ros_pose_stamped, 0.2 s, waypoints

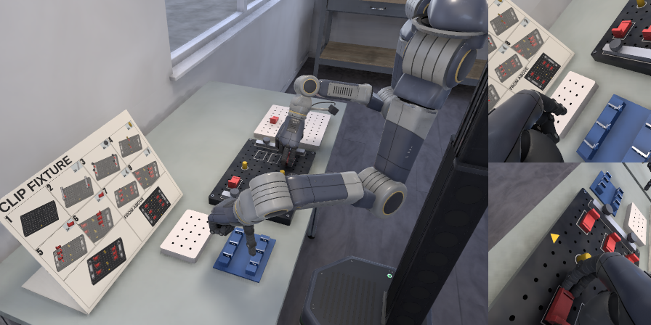R 386 1 24, 12 -15 -98, 2 99 -15, 41, tips 16 18 124, 24 74 125, 6 74 125, -10 43 56, -22 42 51. L 410 435 81, 0 0 -100, -90 43 0, 71, tips 15 12 123, 15 -103 124, 6 -44 75, -10 -40 66, -22 -39 59. Base. Camera 196 962 709, 28 -76 -59, -94 -35 1
right_pose: {position: {x: 0.3857, y: 0.0006, z: 0.0243}, orientation: {x: 0.005, y: 0.995, z: -0.075, w: 0.063}}
right_gripper: {position: 0.0411}
right_thumb: {thumb_x: 0.0155, thumb_y: 0.0181, thumb_z: 0.1243}
right_index: {index_x: 0.0239, index_y: 0.0740, index_z: 0.1252}
right_middle: {middle_x: 0.0059, middle_y: 0.0744, middle_z: 0.1252}
right_ring: {ring_x: -0.0100, ring_y: 0.0432, ring_z: 0.0557}
right_little: {little_x: -0.0217, little_y: 0.0416, little_z: 0.0506}
left_pose: {position: {x: 0.4100, y: 0.4351, z: 0.0810}, orientation: {x: -0.536, y: 0.844, z: 0.002, w: 0.000}}
left_gripper: {position: 0.0709}
left_thumb: {thumb_x: 0.0145, thumb_y: 0.0122, thumb_z: 0.1226}
left_index: {index_x: 0.0150, index_y: -0.1035, index_z: 0.1244}
left_middle: {middle_x: 0.0060, middle_y: -0.0438, middle_z: 0.0745}
left_ring: {ring_x: -0.0101, ring_y: -0.0401, ring_z: 0.0661}
left_little: {little_x: -0.0216, little_y: -0.0395, little_z: 0.0591}
base: {forward: 0.0000, left: 0.0000, turn_left: 0.000}

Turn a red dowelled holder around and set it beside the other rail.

right_pose: {position: {x: 0.3851, y: -0.0005, z: 0.0223}, orientation: {x: 0.005, y: 0.995, z: -0.076, w: 0.063}}
right_gripper: {position: 0.0413}
right_thumb: {thumb_x: 0.0155, thumb_y: 0.0171, thumb_z: 0.1243}
right_index: {index_x: 0.0239, index_y: 0.0760, index_z: 0.1252}
right_middle: {middle_x: 0.0060, middle_y: 0.0764, middle_z: 0.1252}
right_ring: {ring_x: -0.0101, ring_y: 0.0435, ring_z: 0.0555}
right_little: {little_x: -0.0213, little_y: 0.0416, little_z: 0.0506}
left_pose: {position: {x: 0.4100, y: 0.4352, z: 0.0809}, orientation: {x: -0.536, y: 0.844, z: 0.002, w: 0.000}}
left_gripper: {position: 0.0710}
left_thumb: {thumb_x: 0.0146, thumb_y: 0.0123, thumb_z: 0.1225}
left_index: {index_x: 0.0149, index_y: -0.1054, index_z: 0.1242}
left_middle: {middle_x: 0.0060, middle_y: -0.0438, middle_z: 0.0744}
left_ring: {ring_x: -0.0102, ring_y: -0.0401, ring_z: 0.0659}
left_little: {little_x: -0.0214, little_y: -0.0395, little_z: 0.0591}
base: {forward: 0.0000, left: -0.0001, turn_left: 0.000}
